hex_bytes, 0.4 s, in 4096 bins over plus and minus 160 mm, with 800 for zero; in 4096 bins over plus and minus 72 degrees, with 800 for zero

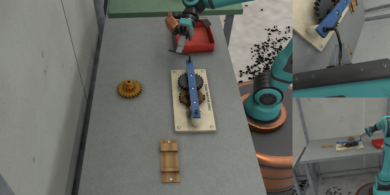R 104 853 1048, -32 52 -80, -20 -86 -48, 5. Camera 971, -3 73 68, 100 4 0

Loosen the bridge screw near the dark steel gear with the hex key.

7FF8008017FE80B805D43
